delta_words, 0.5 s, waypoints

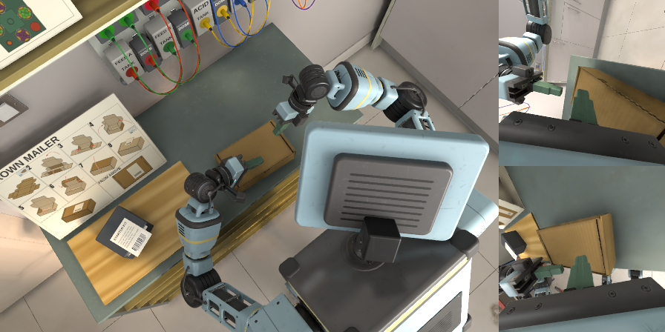R 41 1037 430, -44 85 -30, 71 53 46, 0. L -18 1053 339, 75 44 49, -37 90 -24, 0. Base. Camera 1165, -4 95 29, 100 4 0

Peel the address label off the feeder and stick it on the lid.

R right 1 tipaway 0 open 1 L left 88 up 41 near 72 tipaway 0 open 11 B500500500
